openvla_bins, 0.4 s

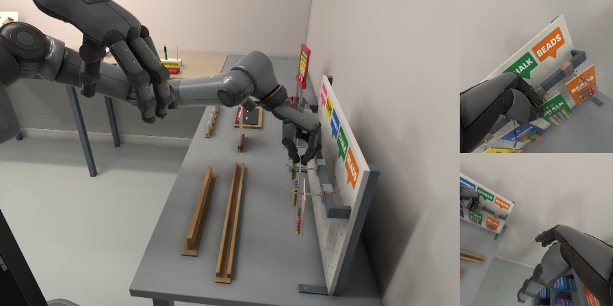R -134 -74 402, -1 85 53, 92 21 -32, 96, tips 17 -13 122, 29 106 123, 6 107 125, -18 107 121. L 162 10 724, 8 89 45, -97 -3 24, 1, tips 17 -37 124, 24 -55 125, 6 -54 125, -13 -42 57. Base. Camera 638, 1 -85 -53

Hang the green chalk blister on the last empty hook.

128 128 128 128 128 128 255 128 128 128 128 128 128 128 128 128 128 128 128 128 128 128 128 128 128 27 128 132 128 128 124 128 128 124 128 128 129 132 128 128 128
